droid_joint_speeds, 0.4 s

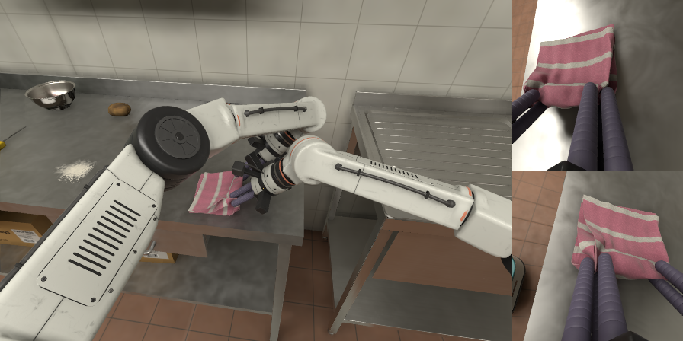R joints 84 30 95 101 -71 -56 112, 597 127 915, 12 70 -71, 45 60 66, 8. L joints 105 -4 49 47 -17 -143 13, 695 134 914, -21 67 -71, 98 18 -12, 8. Torso joints 650. Camera 141 10 1417, 75 11 -65, 14 -99 0

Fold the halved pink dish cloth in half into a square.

[0.00, 0.00, 0.00, 0.00, 0.00, 0.00, 0.00, 0.96, -0.01, 0.00, 0.00, -0.01, -0.01, 0.00, 0.00, 0.96, 0.000]
